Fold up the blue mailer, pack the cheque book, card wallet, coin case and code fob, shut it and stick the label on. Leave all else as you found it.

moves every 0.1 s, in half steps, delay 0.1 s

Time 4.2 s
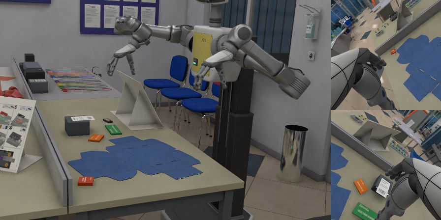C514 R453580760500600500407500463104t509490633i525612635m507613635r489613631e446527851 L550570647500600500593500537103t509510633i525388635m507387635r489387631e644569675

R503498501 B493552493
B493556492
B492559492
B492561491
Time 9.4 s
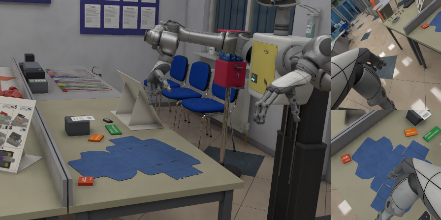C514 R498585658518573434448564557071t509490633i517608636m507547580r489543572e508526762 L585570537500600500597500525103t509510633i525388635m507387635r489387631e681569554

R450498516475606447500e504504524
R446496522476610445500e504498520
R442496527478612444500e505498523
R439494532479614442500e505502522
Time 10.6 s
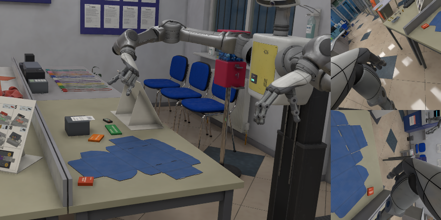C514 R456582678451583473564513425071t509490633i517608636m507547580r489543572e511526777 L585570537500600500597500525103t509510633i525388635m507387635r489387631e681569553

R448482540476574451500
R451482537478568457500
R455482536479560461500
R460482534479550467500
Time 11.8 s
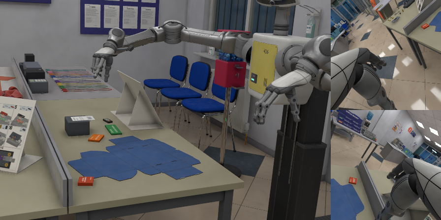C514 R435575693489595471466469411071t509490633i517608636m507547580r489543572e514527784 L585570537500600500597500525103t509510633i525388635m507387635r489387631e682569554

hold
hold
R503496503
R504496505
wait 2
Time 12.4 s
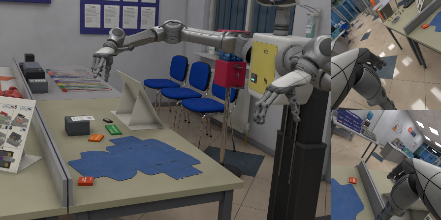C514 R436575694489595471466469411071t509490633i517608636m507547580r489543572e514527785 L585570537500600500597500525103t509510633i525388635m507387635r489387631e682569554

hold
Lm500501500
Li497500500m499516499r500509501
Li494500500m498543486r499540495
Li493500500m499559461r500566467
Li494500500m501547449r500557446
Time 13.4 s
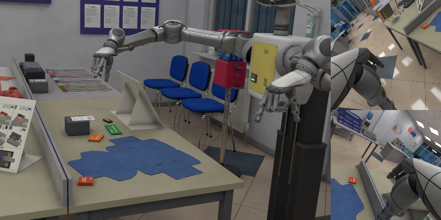C514 R436575694489595471466469411071t509490633i517608636m507547580r489543572e514527785 L585570537500600500597500525073t509510633i516388634m507453582r489457577e682569554

hold
hold
hold
hold
hold
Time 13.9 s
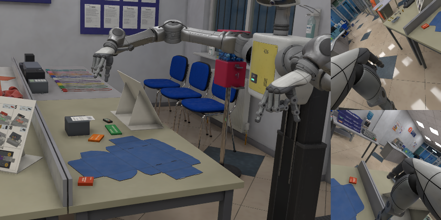C514 R436575694489595471466469411071t509490633i517608636m507547580r489543572e514527785 L585570537500600500597500525073t509510633i516388634m507453580r489457572e682569554

L499500503
L492502502501498502500
L486508502503498503500e486508496
L478514503505496503500e479514494
L467520502506494504500e472516492
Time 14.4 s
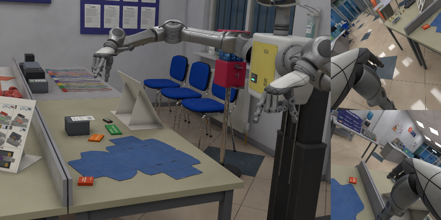C514 R436575694489595471466469411071t509490633i517608636m507547580r489543572e514527785 L583571537499600501597500526073t509510633i516388634m507453580r489457572e680570553

L457524503508494506500e468518491
L447528506508494506500e462522491
L440532509508494506500e453524490
L431536514509494508500e449530491
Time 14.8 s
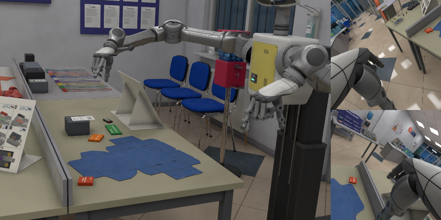C514 R436575694489595472466469411071t509490633i517608636m507547580r489543572e514527785 L574577537496600507595502530073t509510633i516388634m507453580r489457572e674574552

L422538519511492507500e440528490
L412538526511492507500e434530492
L404540535509494508500
L396540544507496510500
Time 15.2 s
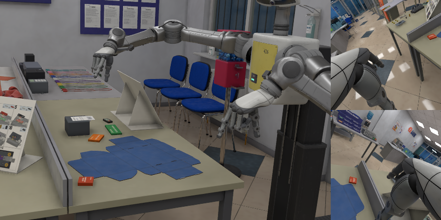C514 R436575694489595472466469411071t509490633i517608636m507547580r489543572e514527785 L556585541492599515594503535073t509510633i516388634m507453580r489457572e661580550

L391540554506496511500e415526496
L386538564505498509500e408520496
L383534573503500510500e403516500
L384530584501502510500e400510503
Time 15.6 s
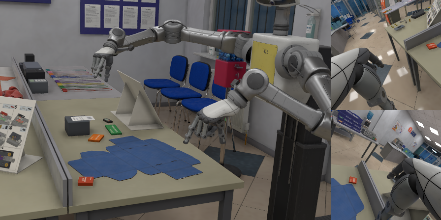C514 R436575694489595472466469411071t509490633i517608636m507547580r489543572e514527785 L535594550487597519593505538073t509510633i516388634m507453580r489457572e644584548

L387526593499504511500e399504505
L392520602495506510500e396498508
L396516609493508511500e394490511
L404514613492512513500e397482512
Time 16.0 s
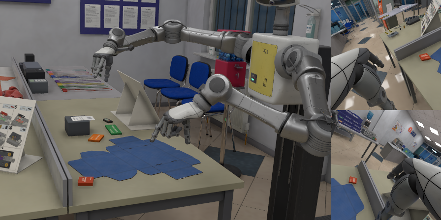C514 R436575694489595472466469411071t509490633i517608636m507547580r489543572e514527785 L507601571482596519593511535073t509510633i516388634m507453580r489457572e622584549

L411512615490514516500e402476515
L418508619493516517500e406468515
L427504620496518520500e411462518
L439506616496522520500e418460520
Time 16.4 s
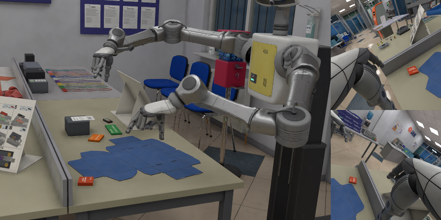C514 R436575694489595471466469411071t509490633i517608636m507547580r489543572e514527785 L489604592476596515594520526073t509510633i516388634m507453580r489457572e601579552

L452508612495524518500e425454520
L465512606497526516500e429450521
L476516596495528512500e435450521
L487520584493528511500e442448521
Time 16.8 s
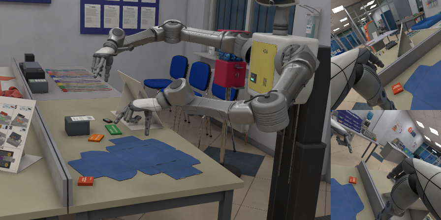C514 R436575694489595471466469411071t509490633i517608636m507547580r489543572e514526785 L474606620465592517594534507073t509510633i516388634m507453580r489457572e585568556

L498524572492528507500e448448521
L506526559492526502500e454452521
L510528545492524501500e460452519
L512528532491522499500e466452517
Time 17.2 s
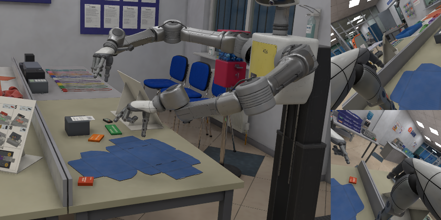C514 R436575694489595471466469411071t509490633i517608636m507547580r489543572e514526785 L472611634464592517592538489073t509510633i516388634m507453580r489457572e574558560

L513526521491520497500e468454519
L515524514490518495500e474460517
L514520506490514495500e478466516
L513518502492512496500e485474511
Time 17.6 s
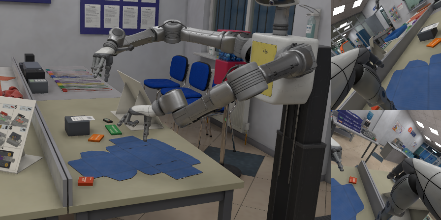C514 R436575694489595471466469411071t509490633i517608636m507547580r489543572e514526785 L475618641468593516589535470073t509510633i516388634m507453580r489457572e568548563

L512514498494510496500e487480511
L510510497495506497500e487480511
Le494486506
L504500499
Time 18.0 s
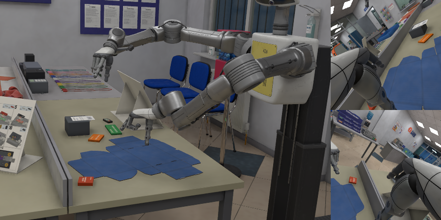C514 R436575694489595471466469411071t509490633i517608636m507547580r489543572e514526785 L477622641471595513587532463073t509510633i516388634m507453580r489457572e565542565

hold
L504500501
hold
hold
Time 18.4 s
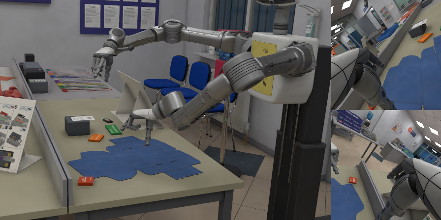C514 R436575694489595471466469411071t509490633i517608636m507547580r489543572e514526785 L478622641471595513587531462073t509510633i516388634m507453580r489457572e565542565

hold
hold
L504496499
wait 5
L504498501
hold
R504506499t501504501i499500500 L502502499t501496501i500507502
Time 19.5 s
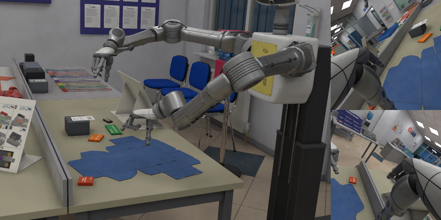C514 R436575694489595471466469411071t509490633i517608636m507547580r489543572e514526785 L478622641471595513587531462073t509510633i516388634m507453580r489457572e565542565

R504530499t501508501i499497500 L502520499t501492501i500511502
R504560499t502510501i500494500 L503538501t502490501i500513501
R502586499t502511500i500491500 L502556499t502489500i500511500
R501602502t501509500i500491500 L502564499t502491500i500509497
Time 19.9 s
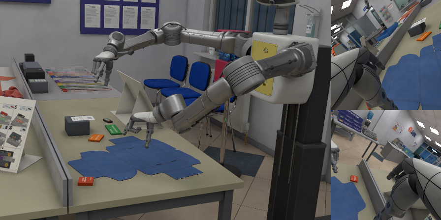C514 R436582694489595471466469411062t510497634i516604636m507547580r489543572e514530785 L478626641471595513587531462060t510503634i516399636m507453580r489457572e565546565

R503606501t502509497i500490496 L502560499500500500500t502491497i500509494
R504604501t502509494i500491494 L503554501t502491494i500510491
R504600499t502510491i500491491 L504548499t502490490i500510490
R503598501t502510491i500492491 L504540501t503490490i500504495
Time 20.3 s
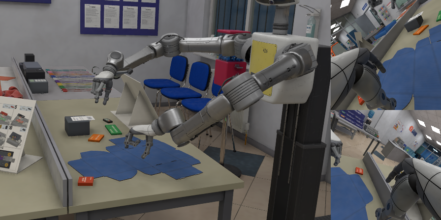C514 R436605694490595471466469411043t512510632i516591633m507547580r489543572e513546784 L478640641472595513587531462041t512490632i516412630m507453580r489457572e566559567

R504596499t501504495i500496495 L502532499t501496495i500503497e499532511
R504596499t500502497i500496497 L502526499t501497497
R504594499t500501499 L503522501i500502499
R504590501t500502499 L502518499
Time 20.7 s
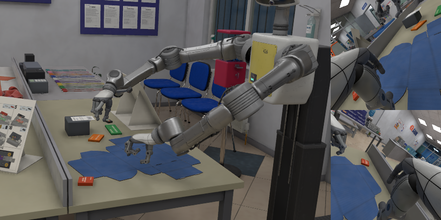C514 R436626694489595471466469411031t514518623i516583625m507547580r489543572e514562779 L478648640472595513587531462030t514482623i516418624m507453580r489457572e567566568

R504588501i500501500 L504516499t499500503i500503499r500500499
R504584501t500504500i501494498m500500499r500500498 L502514499t500501501i500501500
R504570499t500500499i500500499m500499500r500500499 L502512499t500499500i500499500
R502550499i500501500m500500501 L503506501
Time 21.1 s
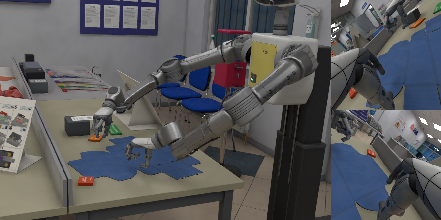C514 R436644694490595471466469411029t515519623i516582624m507547580r489543572e517576772 L478652640472595513587531462029t514481623i517420623m507453580r489457571e568571569

R502522499t500499500i500503501m500500501r500500501 L503502501i500499500
R504504501
hold
hold
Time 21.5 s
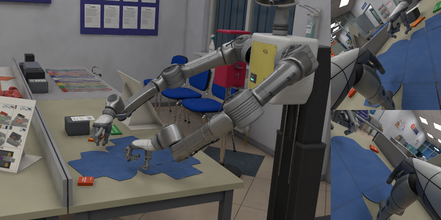C514 R436654694489595471466469411028t515520622i517581624m507547581r489543571e518581768 L478653640472595513587531462028t515480623i517419623m507453580r489457571e569572569

hold
hold
R504496499
R503496497
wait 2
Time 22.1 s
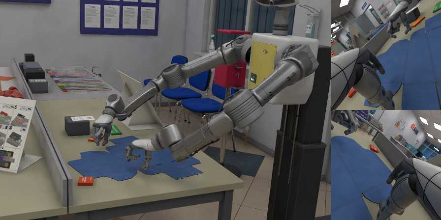C514 R436653694489595471466469411028t515520622i517581624m507547581r489543571e518581768 L478653641472595513587531462028t515480623i517419623m507453580r489457571e569572569

hold
R503510501 L500510500
R500522500 L497522499
R501524497 L499526498
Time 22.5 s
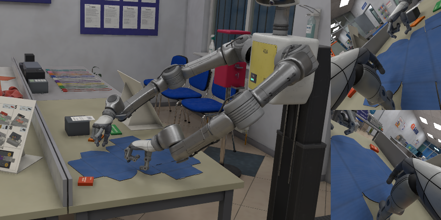C514 R435654694489595471466469411028t515520622i517581624m507547581r489543571e519582766 L478654640472595513587531462028t515480623i517419623m507453580r489457571e569573570

R503520497 L499520498
R504514499 L502516499
R504510501 L503512501
hold
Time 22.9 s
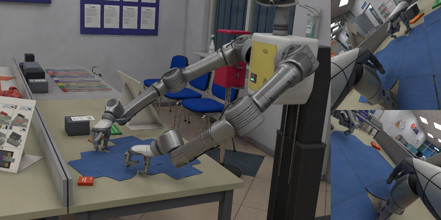C514 R435659693489595471466469411027t515521622i517581624m507547581r489543571e520586761 L477659640472595513587531462027t515480622i517419623m507453580r489457571e570578571

R504506501 L501506502
hold
hold
R513502494498496501500 L497504511
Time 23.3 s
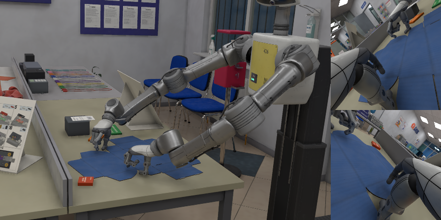C514 R435659693489595472466470411026t515522622i517581624m507547581r489543571e520586760 L477659640472595512587530462027t515479622i517419623m507453580r489457571e570578572

R524500488498492501500t500498501 L494502521
R527500485498488501500t500498501 L494500527
R529498486498488501500t500498501 L498498526499502503500
R541498497499490498500t500498501 L510498518501506502500t500501501
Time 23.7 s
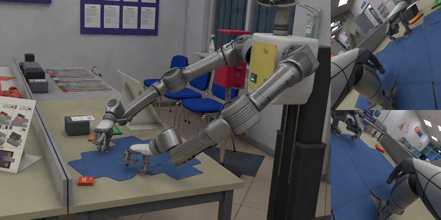C514 R439659691491595471472469409027t515521622i517581624m507547581r489543571e519586762 L476659644472595512587530461028t515480622i517419623m507453580r489457571e568578574

R552500511499492498500 L524498509500508500500e505502496
R557500513498492501500 L531498505500510500500e511502490
R559500513498492501500t500498500 L532498500501512502500e517508486
R559500508497492499500 L530498495503514501500
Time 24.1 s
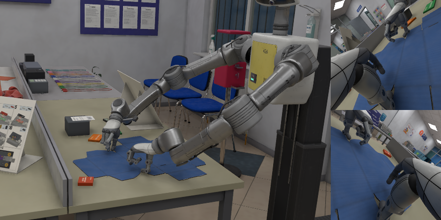C514 R448659693492595470478470407028t515520623i517581624m507547581r489543571e521584772 L480659646473595514584530455028t515480623i517419623m507453580r489457571e568577573

R559500506499492498500 L527500491502514499500
R558500503499492498500t500499500 L524500490500514500500
R559500500497492499500 L524500488500514500500
R558500496498494501500 L524498484500514500500
